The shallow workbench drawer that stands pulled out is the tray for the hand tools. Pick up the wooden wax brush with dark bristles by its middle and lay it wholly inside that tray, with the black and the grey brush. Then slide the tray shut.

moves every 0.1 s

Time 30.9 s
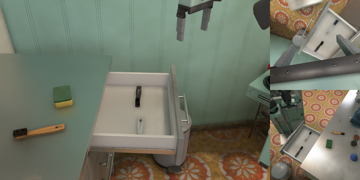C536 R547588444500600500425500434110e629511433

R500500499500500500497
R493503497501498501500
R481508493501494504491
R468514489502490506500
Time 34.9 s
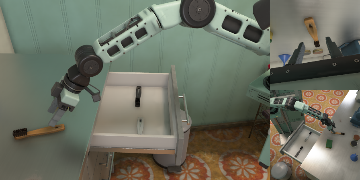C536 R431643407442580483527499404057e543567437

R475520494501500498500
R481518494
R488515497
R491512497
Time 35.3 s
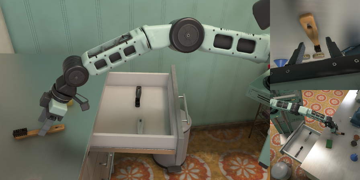C536 R423651405444581484527500404057e537584432

R493511498
R496506498
hold
hold
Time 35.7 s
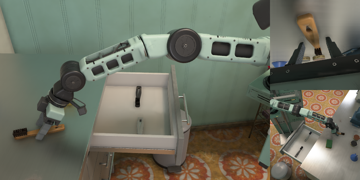C536 R421654405443581484527500404057e536590431

R501499499501500500460
R501499500501500500460
R501499500500500500460
R501499500
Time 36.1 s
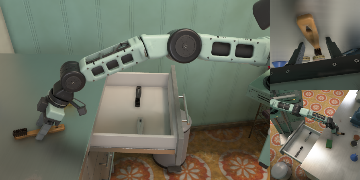C536 R421654405443581484527500404055e536590430

R501499499500500500460
R501499499500500500474
R501498500
R504490500
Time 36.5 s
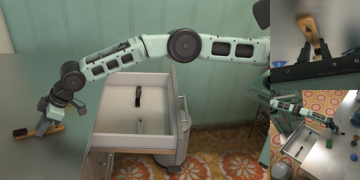C536 R421654405443581484527500404025e536590430

R507480500
R510469501
R511465502
R510469501
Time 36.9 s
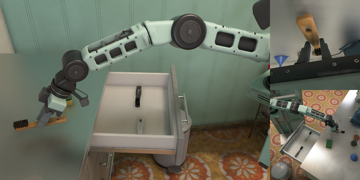C536 R424643405443581484527500404025e539578433

R507478500
R504488500
hold
hold
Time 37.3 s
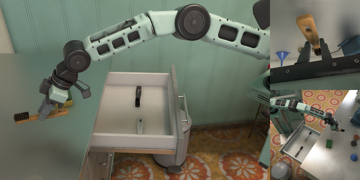C536 R426638406443581484527500404025e541574434

hold
R512499508500501500500
R524499518500503500500
R536499528500504500500
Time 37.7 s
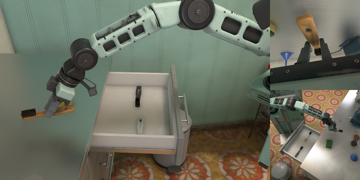C536 R432638410443581485525500403025e544567437

R543500532500505500500
R546500535500505500500
R547501535500506499500
R547501534500506499500
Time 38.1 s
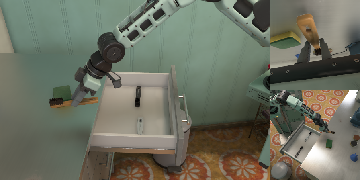C536 R451638425442581490517500401025e555548444

R546500534501505499500
R546500535501505499500
R546501535500505499500
R546501535500506500500
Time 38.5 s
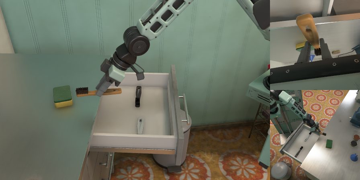C536 R470639439441581494509500400025e567536447

R546501534500505500500
R546500534500505500500
R546501535500506499500
R545502534500506499500
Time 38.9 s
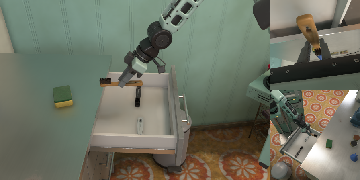C536 R489639454441581499501500400025e579528452

R543506535500506500500
R536517535500506500500
R526530532500505500500
R509542524500503500500
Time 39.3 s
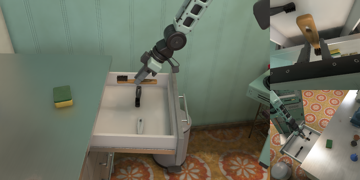C536 R502648467441581503494500400025e582527457

R493549514e459531505
R482551506501501499500e453537500
R477550502e455540500
R476549501e459543502
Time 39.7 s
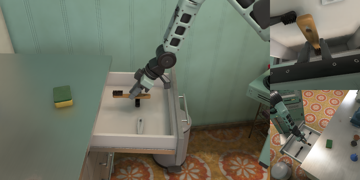C536 R495670471442581504493500400025e565542460

R478548501e464544501
R485541500e472538500
R493531500500500501500e481529500
R498522499
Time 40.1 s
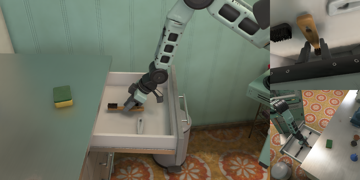C536 R490686471441581504493500400025e553557461

R500516499500500500517
R500508499
hold
hold
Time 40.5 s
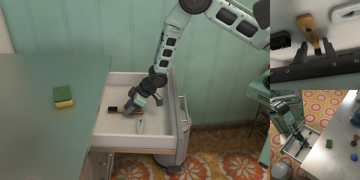C536 R489689471442581504493500400042e551561461

hold
hold
R501485499
R503469499
R510456499
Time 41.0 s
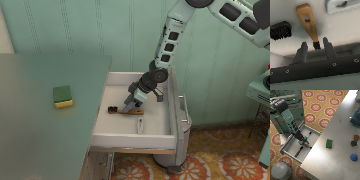C536 R490681471442581504493500400042e554556461

R518451499
R525449498
R530452498
R538461500500500496500
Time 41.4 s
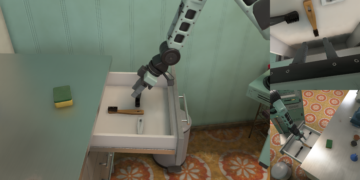C536 R501661470442581504493500400042e568538459

R546469500499500492500
R554482502499500487500
R558493503499500483500
R561500504499500482500
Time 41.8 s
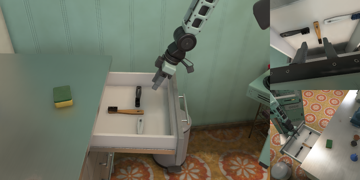C536 R523655471458591503492500400042e585527461

R561502504499499482500
R561502504499499482500
R560504504499500483500
R552516503499500485500
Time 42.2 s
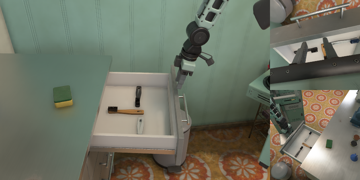C536 R548656473481598502493501400042e597523466

R539529502499500488500
R520538501499500493500
R502537500
R488526500
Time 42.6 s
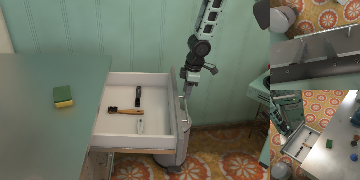C536 R555671474489599500493500400042e585530468

R479512500
R474503501501500502500
R469500501501500506500
R459500502501500512500
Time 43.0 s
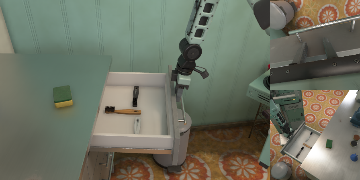C536 R544673474484599501493500400042e579534468

R450500502501500517500
R447500502501500520500
R449500502501500521500
R451500502501500520500
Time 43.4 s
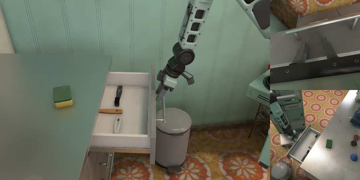C536 R523674476458591503493500400042e571538465

R453500502502500520500e477518491
R453500502502500520500e476520492
R454500502501500519500e477523497
R453500502501500520500
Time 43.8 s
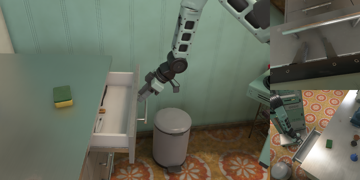C536 R503674477434575504493500400042e562546463

R453500502501500520500
R453500502502500519500
R453500502501500519500
R453499502501500520500
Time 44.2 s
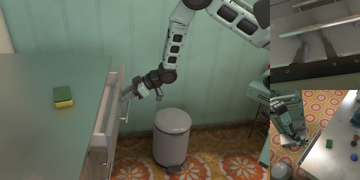C536 R483675479416554506493500400042e553559465

R455499502501500519500
R459499502501500512500
R465499501501500505500
R473499501
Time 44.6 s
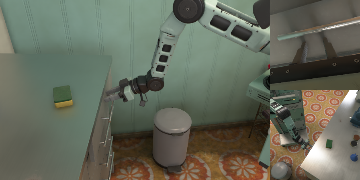C536 R467675480409540507493500400042e548570466

R480499501
R486499500
R490499500
R495500499
